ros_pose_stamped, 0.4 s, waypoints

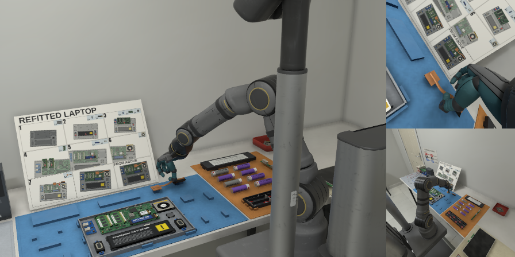R 504 185 36, 0 0 -100, 96 27 0, 15, tips 14 19 90, 14 57 91, 5 37 62. Base. Camera -607 621 637, 85 -41 -34, -44 -90 -2
pose: {position: {x: 0.5037, y: 0.1846, z: 0.0363}, orientation: {x: -0.605, y: -0.796, z: 0.001, w: 0.000}}
gripper: {position: 0.0152}
thumb: {thumb_x: 0.0139, thumb_y: 0.0192, thumb_z: 0.0904}
index: {index_x: 0.0144, index_y: 0.0574, index_z: 0.0912}
middle: {middle_x: 0.0050, middle_y: 0.0366, middle_z: 0.0621}
base: {forward: 0.0000, left: 0.0000, turn_left: 0.000}

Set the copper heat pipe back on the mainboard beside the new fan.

pose: {position: {x: 0.5039, y: 0.1842, z: 0.0341}, orientation: {x: -0.604, y: -0.797, z: 0.000, w: -0.001}}
gripper: {position: 0.0101}
thumb: {thumb_x: 0.0141, thumb_y: 0.0215, thumb_z: 0.0895}
index: {index_x: 0.0144, index_y: 0.0540, index_z: 0.0912}
middle: {middle_x: 0.0049, middle_y: 0.0367, middle_z: 0.0630}
base: {forward: -0.0001, left: -0.0001, turn_left: 0.000}
